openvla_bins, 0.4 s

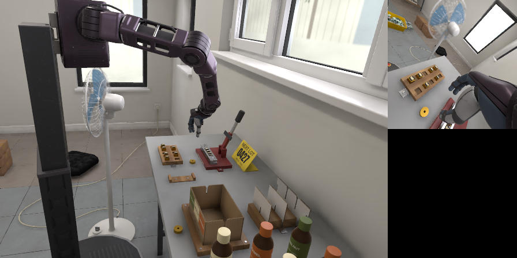R 4 15 1198, -6 93 37, -45 -36 82, 42, tips 13 12 104, 20 67 106, 5 67 105, -9 34 55, -18 33 50. Base. Camera 612, 6 -93 -37

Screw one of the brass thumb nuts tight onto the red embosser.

127 140 132 128 128 128 133 128 128 128 128 128 128 128 128 128 128 128 128 128 128 128 128 128 128
